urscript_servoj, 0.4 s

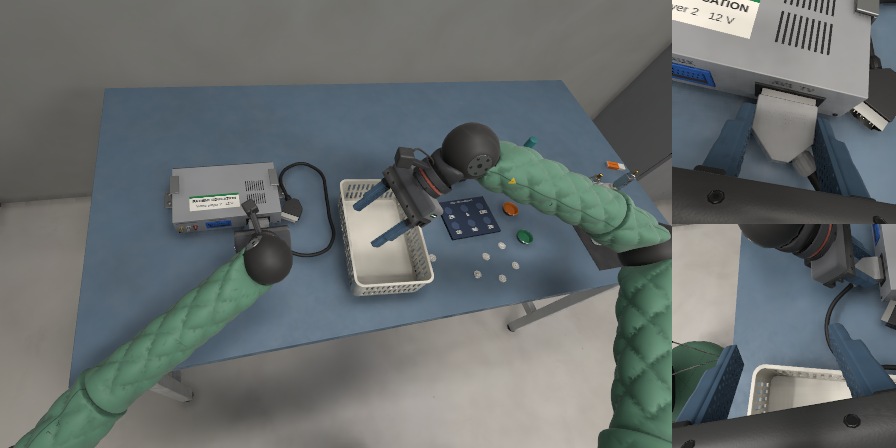R joints 89 54 -69 117 -63 70 -26, 668 -116 233, 1 67 -74, 100 -1 0, 70. L joints 65 34 -63 115 -144 86 58, 822 47 39, 69 -12 -71, -18 -98 0, 46. Torso joints 522. Camera 420 153 785, 41 -32 -85, -39 -91 15
servoj([1.5575, 0.9461, -1.2025, 2.0360, -1.1082, 1.2240, -0.4524]) # right
rq_move(93) # right
servoj([1.1366, 0.5981, -1.1073, 2.0048, -2.5076, 1.4978, 1.0078]) # left
rq_move(149) # left
set_torso([0.522])

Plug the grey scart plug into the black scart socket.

servoj([1.5567, 0.9453, -1.2027, 2.0339, -1.1078, 1.2243, -0.4532]) # right
servoj([1.1403, 0.5856, -1.1079, 1.9697, -2.5131, 1.4799, 0.9952]) # left
rq_move(172) # left
